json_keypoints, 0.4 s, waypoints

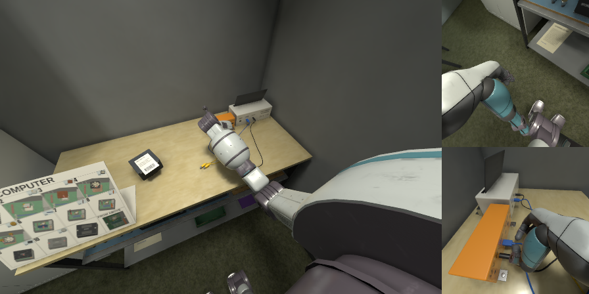R 756 -400 839, 51 -4 -86, -26 -96 -11, 5, tips 24 41 133, 27 76 135, 9 55 90. L 138 238 651, -18 -44 -88, -40 -79 47, 119, tips 21 14 152, 30 -130 154, 6 -130 154. Base. Head -31 49. Camera 149 -40 1496, 56 -33 -76, -51 -86 0
{"right": {"points": [695.5, -394.6, 942.8, 759.6, -387.9, 840.8, 753.1, -411.6, 838.2], "thumb": [24.4, 40.6, 133.0], "index": [26.6, 76.3, 135.1], "middle": [8.9, 55.1, 89.9]}, "left": {"points": [159.1, 290.8, 756.5, 110.1, 183.3, 683.9, 165.1, 292.6, 617.9], "thumb": [21.4, 13.5, 151.9], "index": [29.9, -129.6, 153.6], "middle": [5.8, -130.1, 154.5]}, "base": [0.0, 0.0, 0.000], "head": [-0.535, 0.856]}

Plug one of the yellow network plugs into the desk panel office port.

{"right": {"points": [686.8, -393.8, 953.5, 751.5, -386.2, 852.0, 744.8, -410.2, 849.1], "thumb": [24.5, 39.6, 133.0], "index": [26.8, 76.2, 134.9], "middle": [8.9, 54.5, 93.0]}, "left": {"points": [159.4, 290.8, 756.7, 110.5, 183.3, 684.1, 165.5, 292.6, 618.2], "index": [29.9, -129.5, 153.6], "middle": [5.8, -130.0, 154.5]}, "base": [0.1, 0.0, 0.000]}
